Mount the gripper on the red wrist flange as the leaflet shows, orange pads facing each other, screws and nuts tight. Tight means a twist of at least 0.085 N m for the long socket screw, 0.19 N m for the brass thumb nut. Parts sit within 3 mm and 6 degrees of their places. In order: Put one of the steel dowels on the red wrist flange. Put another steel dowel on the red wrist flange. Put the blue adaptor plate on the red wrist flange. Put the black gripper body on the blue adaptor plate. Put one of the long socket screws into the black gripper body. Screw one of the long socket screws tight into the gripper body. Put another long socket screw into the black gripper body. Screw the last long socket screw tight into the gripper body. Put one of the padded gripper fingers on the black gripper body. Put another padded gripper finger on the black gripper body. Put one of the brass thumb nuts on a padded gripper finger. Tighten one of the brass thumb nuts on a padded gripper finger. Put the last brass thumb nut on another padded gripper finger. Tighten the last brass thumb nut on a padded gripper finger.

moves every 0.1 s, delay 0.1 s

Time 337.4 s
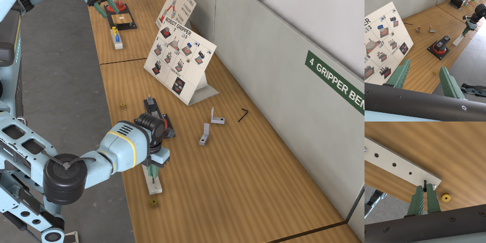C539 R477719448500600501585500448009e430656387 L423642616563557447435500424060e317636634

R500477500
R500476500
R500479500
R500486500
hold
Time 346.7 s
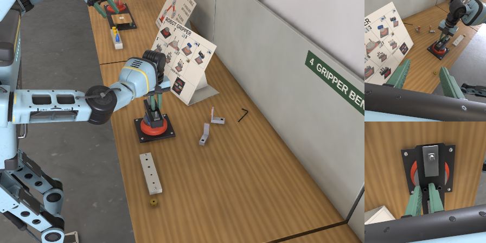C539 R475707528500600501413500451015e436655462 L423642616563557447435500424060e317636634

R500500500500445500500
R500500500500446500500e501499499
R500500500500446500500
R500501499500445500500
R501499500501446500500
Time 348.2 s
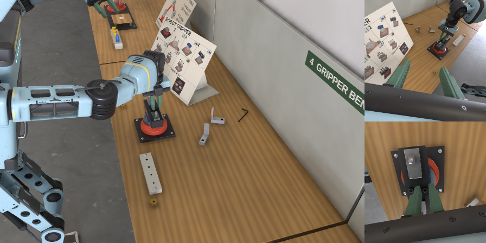C539 R476707528501600501588499548015e439648460 L423642616563557447435500424060e317636634

R500500500500445500500
R500500500500445500500
R500499500500446500500
R500500500500446500500
R500500500500445500500
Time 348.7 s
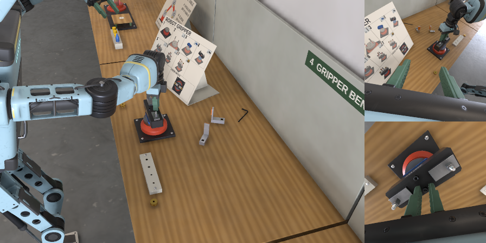C539 R475707528501600502503498600015e439646460 L423642616563557447435500424060e317636634

R500500500500445500500
R500500500500445500500
R500500500500458500500
R500500500500480500500
R500500500500495500500
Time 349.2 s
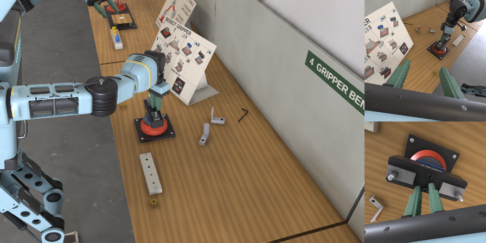C539 R475707528500600502424499565015e439645460 L423642616563557447435500424060e317636634

hold
R500500500500500500484
hold
hold
hold
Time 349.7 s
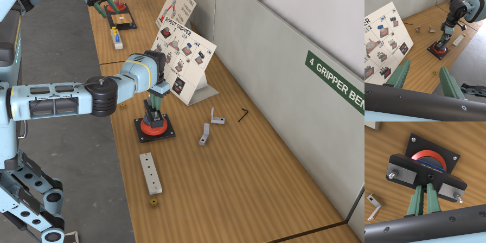C539 R475707528500600502423499563009e439645460 L423642616563557447435500424060e317636634

R500500500499513500500e499504501
R500500500499535500500
R500500500500549500500
R500500500500554500500
R500500500500555500500
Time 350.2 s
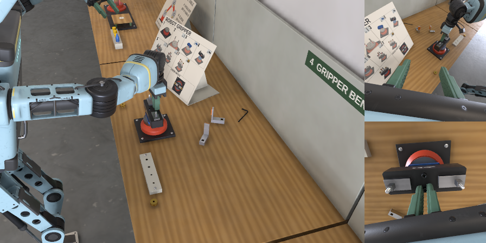C539 R475707528500600501478499598009e439647460 L423642616563557447435500424060e317636634

R500500500500554500500
R500500500500554500500
R500500500500555500500
R500500500500554500500
R500500500500554500500
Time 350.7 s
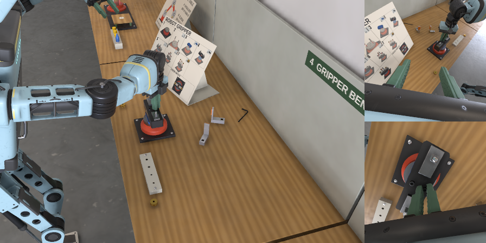C539 R475707528500600501566499575009e439647460 L423642616563557447435500424060e317636634

R500500500500555500500
R500500500500554500500
R500500500500554500500e497505502
R500500500500555500500
R500500500500555500500
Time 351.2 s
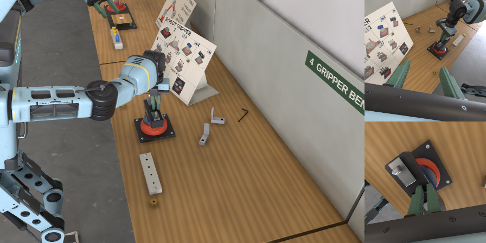C539 R475707528500600501598500482009e438649460 L423642616563557447435501424060e317636634

R500500500500554500500
R500500500500554500500
R500500500500554500500
R500500500500555501500
R500500500500555501500
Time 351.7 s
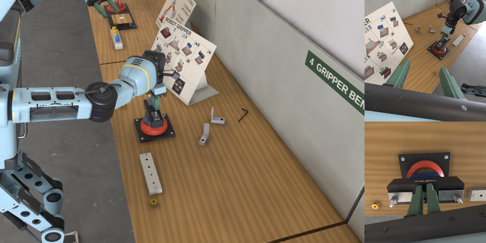C539 R475707528500600501535501406009e438651461 L423642616563557447435500424060e317636634

R500500500500555500500
R500500500500555500500
R500500500500555500500e498507501
R500500500500554500500
R500499500500554500500
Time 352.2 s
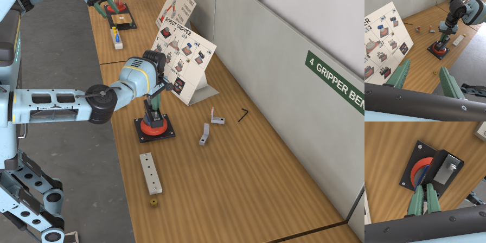C539 R475707528500600501436501423009e437654461 L423642616563557447435500424060e317636634

R500499500500554501500
R500499500500554501500
R500499500500555500500
R500499500500543500500
R500499500500520500500
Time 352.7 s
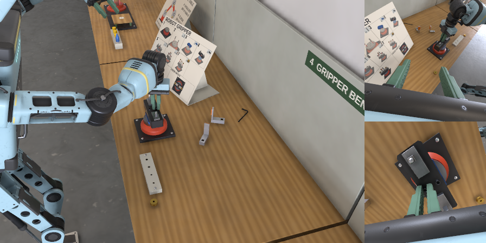C539 R475707528500600501402500519009e435657462 L423642616563557447435500424060e317636634

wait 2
R500499500500500500500
hold
R500499500500500500510
R500499500500500500507
hold
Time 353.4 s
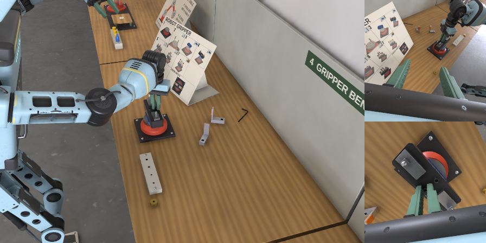C539 R476707528500600501403500524016e435657462 L423642616563557447435500424060e317636634

hold
R500501500500488500500
R500501500500465500500
R500500500500450500500
R500500500500447500500
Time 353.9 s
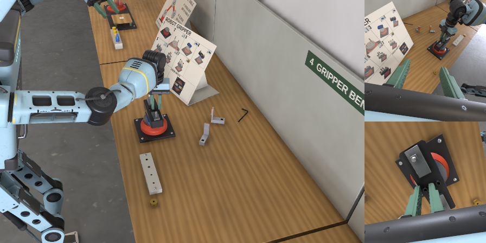C539 R475707528500600501402500478016e436655462 L423642616563557447435500424060e317636634

R500500500500446500500
R500500500500446500500
R500500499500445499500
R500500499500446500500
R501499500500446500500
